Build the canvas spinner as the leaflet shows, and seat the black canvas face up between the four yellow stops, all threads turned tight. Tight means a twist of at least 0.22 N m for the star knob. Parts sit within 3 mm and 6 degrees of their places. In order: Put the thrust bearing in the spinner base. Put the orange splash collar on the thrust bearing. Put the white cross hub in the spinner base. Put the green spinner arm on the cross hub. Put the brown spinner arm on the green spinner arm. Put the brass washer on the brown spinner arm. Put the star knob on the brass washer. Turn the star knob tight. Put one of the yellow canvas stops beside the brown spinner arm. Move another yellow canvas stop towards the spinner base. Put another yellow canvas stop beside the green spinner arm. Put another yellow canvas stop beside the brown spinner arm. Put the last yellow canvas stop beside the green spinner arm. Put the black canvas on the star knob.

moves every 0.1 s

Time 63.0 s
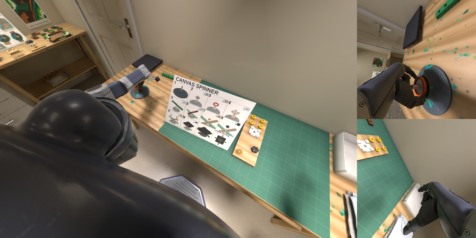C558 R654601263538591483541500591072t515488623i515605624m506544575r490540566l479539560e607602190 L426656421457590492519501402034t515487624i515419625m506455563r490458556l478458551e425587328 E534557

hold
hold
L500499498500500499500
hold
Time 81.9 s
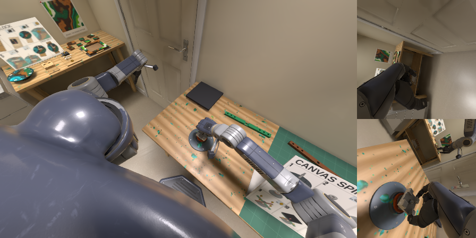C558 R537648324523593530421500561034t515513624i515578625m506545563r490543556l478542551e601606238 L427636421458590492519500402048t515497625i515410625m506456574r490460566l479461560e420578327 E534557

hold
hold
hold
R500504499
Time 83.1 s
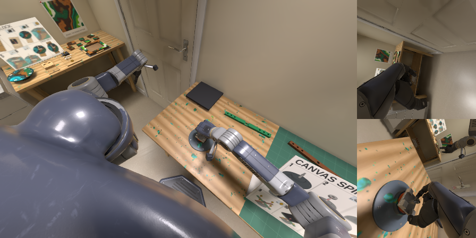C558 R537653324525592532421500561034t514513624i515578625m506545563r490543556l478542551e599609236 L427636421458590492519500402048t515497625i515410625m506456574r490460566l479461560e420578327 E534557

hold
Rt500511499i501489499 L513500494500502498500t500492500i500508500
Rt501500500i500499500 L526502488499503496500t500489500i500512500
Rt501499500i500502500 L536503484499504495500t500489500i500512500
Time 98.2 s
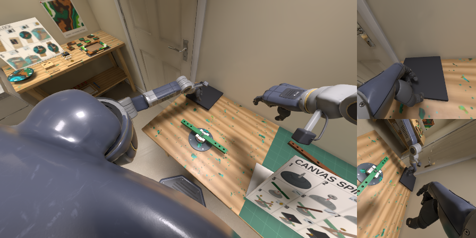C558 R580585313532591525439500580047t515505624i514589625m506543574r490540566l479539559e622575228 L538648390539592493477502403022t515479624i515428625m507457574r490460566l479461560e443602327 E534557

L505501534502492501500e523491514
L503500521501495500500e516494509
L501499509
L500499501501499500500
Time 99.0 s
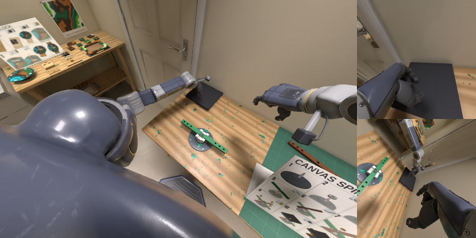C558 R580585313532591525439500580047t515505624i514589625m506543574r490540566l479539559e622575228 L540648401539592497485504401022t515479624i515428625m507457574r490460566l479461560e450599331 E534557

L499500499
hold
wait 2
L499499499 B499498496
B494494484
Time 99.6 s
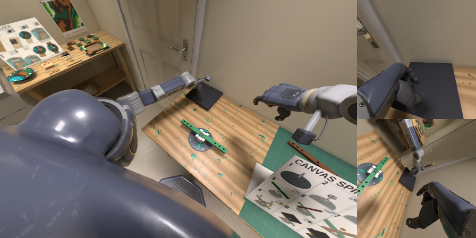C558 R580585313532591524439500580047t515505624i514589625m506543574r490540566l479539559e622575227 L540649401539592497485504401022t515479624i515428625m507457574r490460566l479461560e450599331 E534557

B488487468
B482481454
B478477443
B476475436
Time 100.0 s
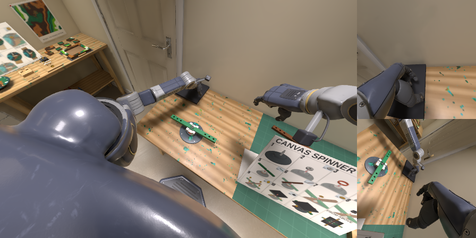C558 R580585312532591524439500580047t515505624i514589625m506544574r490540566l479539559e622575226 L540648400539592497485504401022t515479624i515428625m507457574r490460566l479461560e450599330 E534557

B475474434
B476475438
B480479446
L498500500 B484484457
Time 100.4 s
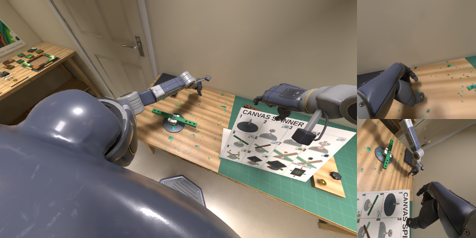C558 R580585313532591525439500579047t515505624i514589625m506544574r490540566l479539559e621575229 L540648401539592498485504401022t515479624i515428625m507457574r490460566l479461560e449599332 E534557

B490489472
B497495487
B504498490
B512497478
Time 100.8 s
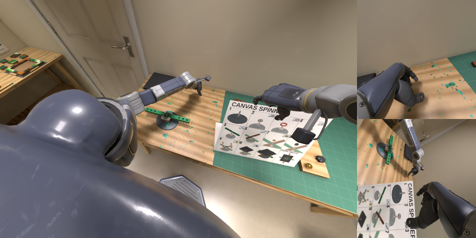C558 R580585314532591525439500579047t515505624i514589625m506544574r490540566l479539559e622575229 L540648401539592498485504401022t515479624i515428625m507457574r490460566l479461560e450599332 E534557

B520493461
B526489447
B530487439
B532486435
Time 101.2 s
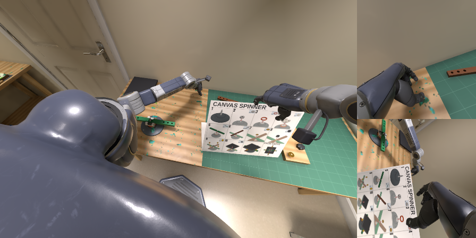C558 R581586313532591524439500580047t515505624i514589625m506544574r490540566l479539559e622575227 L540649401539592497485504401022t515479624i515428625m507457574r490460566l479461560e450599331 E534557

B531486435
R497498498500500500500 B529488441
B524491450
B518493463
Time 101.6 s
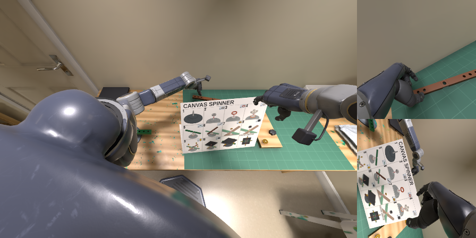C558 R580586313532592524439500580047t515505624i514589625m506544574r490540566l479539559e621575227 L539649400539592497485504401022t515479624i515428625m507457574r490460566l479461560e449599331 E534557

B510496479
hold
hold
hold
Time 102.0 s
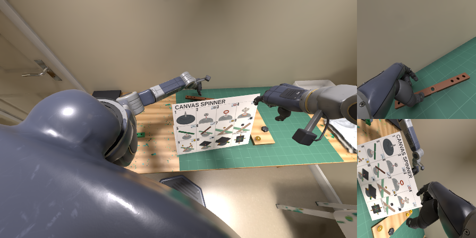C558 R580585313532592524439500580047t515505624i514589625m506544574r490540566l479539559e621575227 L539648400539592498485504401022t515479624i515428625m507457574r490460566l479461560e449599331 E534557

hold
hold
hold
hold
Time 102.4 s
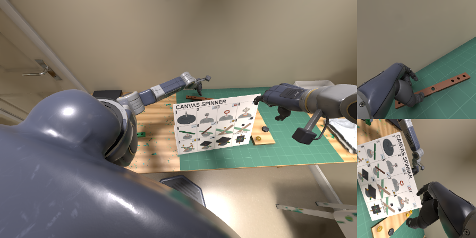C558 R580586313532592524440500580047t515505624i514589625m506544574r490540566l479539559e621575228 L540649401539592497485504401022t515479624i515428625m507457574r490460566l479461560e450599331 E534557

R498499498
hold
hold
L502507499
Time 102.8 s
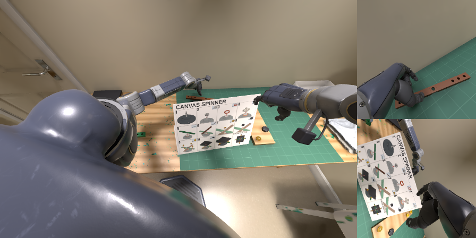C558 R580585313532592524439500580047t515505624i514589625m506544574r490540566l479539559e622575228 L540648401539592497485504401022t515479624i515428625m507457574r490460566l479461560e450599331 E534557

L504515498500501500500
L504517498
L503514498500501500500
L501507498
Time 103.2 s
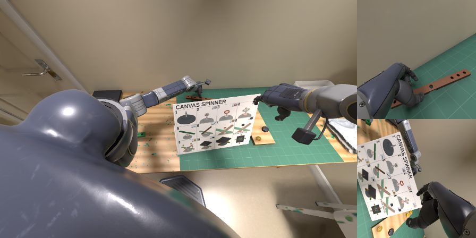C558 R580586313532592524439500580047t515505624i514589625m506544574r490540566l479539559e621575228 L541655400539592497483504401022t515479624i515428625m507457574r490460566l479461560e452601330 E534557

hold
hold
hold
L500500499
hold
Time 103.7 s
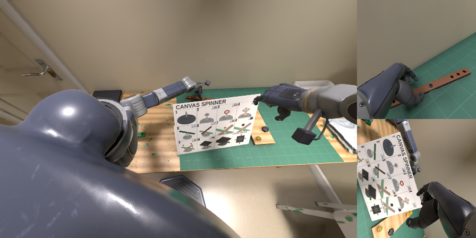C558 R580585313532592524439500580047t515505624i514589625m506544574r490540566l479539559e622575228 L542656400539592497483503401022t515479624i515428625m507457574r490460566l479461560e452602330 E534557

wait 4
L500498499
hold
L500498499
hold
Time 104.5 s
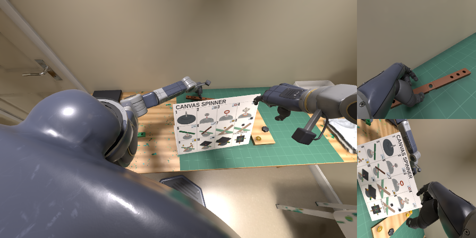C558 R580585313532592524439500580047t515505624i514589625m506544574r490540566l479539559e622575228 L542656400539592497483504401022t515479624i515428625m507457574r490460566l479461560e452602330 E534557

hold
L501509498
L502519498500500499500
L501521498
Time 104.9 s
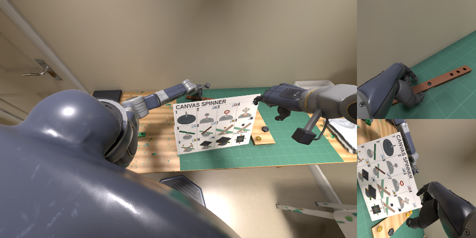C558 R580585313532592524439500580047t515505624i514589625m506544574r490540566l479539559e622575228 L542661400540592496483503402022t515479624i515428625m507457574r490460566l479461560e454603329 E534557

L500516499
L500508499e504499502
L499501499
hold
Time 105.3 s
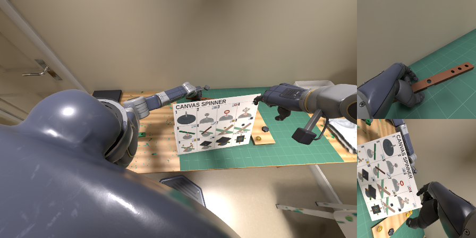C558 R580585313532592524439500580047t515505624i514589625m506544574r490540566l479539559e622575228 L542664400540592497483504401022t515479624i515428625m507457574r490460566l479461560e455604329 E534557

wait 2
Lt500495500i500505500
hold
Li500505500
Lt499496500i500505500
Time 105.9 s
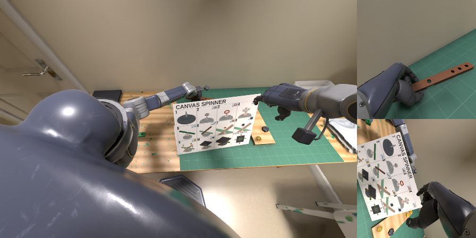C558 R580585313532592524439500580047t515505624i514589625m506544574r490540566l479539559e622575228 L542665400540592497483504401015t516474624i515432625m507457574r490460566l479461560e455604329 E534557

Li500505500
Lt499496500i500506500
Lt500496500i500501500
Lt501493499i501508498
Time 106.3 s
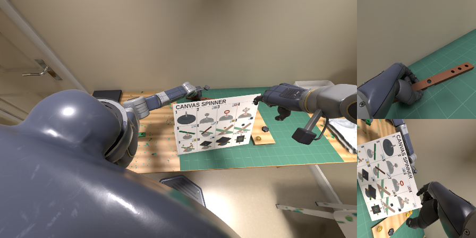C558 R580585313532592524439500580047t515505624i514589625m506544574r490540566l479539559e622575228 L542664400540592497483504401011t515472625i515435626m507457574r490460566l479461560e455604329 E534557

Lt502479493i504522492m500500498r500500498l500500498
L500500499t504467485i507534483m500500497r500500497
L500494499t504464483i507536481m500500497l501500497
L500482499t504463482i507537480m500500497r500500497
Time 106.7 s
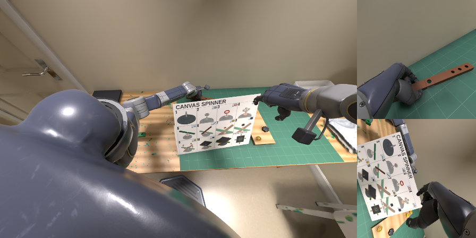C558 R580585313532592524439500580047t515505624i514589625m506544574r490540566l479539559e622575228 L542663400540592496483504401008t515470624i515437625m507457571r490460563l479461557e455603329 E534557

L499468499m500500497r500500497l501499497
L499456499t505464483m500500497
L500448499m500500497r500500497l500500498e492481512
L500446499m500500497l500500498e493478513
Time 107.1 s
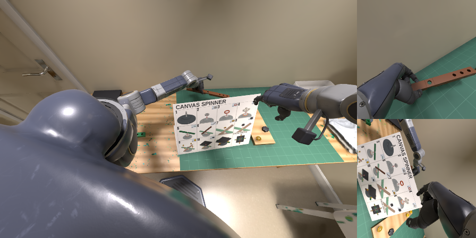C558 R580585313532592524439500580047t515505624i514589625m506544574r490540566l479539559e622575228 L542643400540592497483504401007t514469624i516437625m507456567r490460560l479460554e451599332 E534557

L500447499t507464483m500500497r500499497l500500498e496479512
L500448499e498478512
L500453499m500499498r500499498l500499498e499479511
L499464499e500483509
